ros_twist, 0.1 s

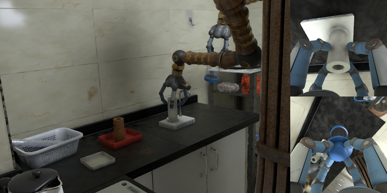R 598 -311 411, 30 -4 -95, -95 8 -30, 44, tips 0 -31 178, 32 0 178, 0 32 178, -31 0 178. L 671 -19 146, 28 1 -96, -69 69 -20, 63, tips 0 41 179, 41 0 178, 0 -41 178, -40 0 178. Camera -609 978 551, 83 -52 -22, -54 -84 -6

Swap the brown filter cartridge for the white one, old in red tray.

right_twist: {linear: {x: 0.000, y: 0.000, z: 0.000}, angular: {x: 0.00, y: 0.00, z: 0.00}}
right_gripper: {position: 0.029}
right_thumb: {thumb_x: 0.000, thumb_y: 0.000, thumb_z: 0.000}
right_index: {index_x: 0.000, index_y: 0.000, index_z: 0.000}
right_middle: {middle_x: 0.000, middle_y: 0.000, middle_z: 0.000}
right_ring: {ring_x: 0.000, ring_y: 0.000, ring_z: 0.000}
left_twist: {linear: {x: 0.000, y: 0.000, z: 0.000}, angular: {x: 0.00, y: 0.00, z: 0.00}}
left_gripper: {position: 0.080}
left_thumb: {thumb_x: 0.000, thumb_y: 0.000, thumb_z: 0.000}
left_index: {index_x: 0.000, index_y: 0.000, index_z: 0.000}
left_middle: {middle_x: 0.000, middle_y: 0.000, middle_z: 0.000}
left_ring: {ring_x: 0.000, ring_y: 0.000, ring_z: 0.000}
